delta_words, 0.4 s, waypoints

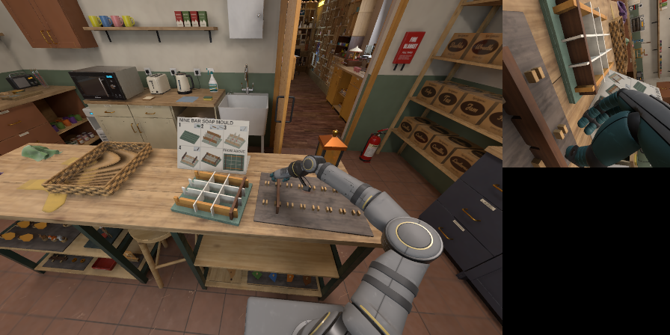R 131 535 569, 7 87 50, -99 0 15, 26, tips 13 20 104, 17 59 105, 4 58 105. Base. Head 5 39. Camera 646, 0 63 78, 100 0 0

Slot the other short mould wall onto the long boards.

R right 2 down 67 away 1 tipaway 0 open 1t500500500i500500500m500500500 B500500500 E499500
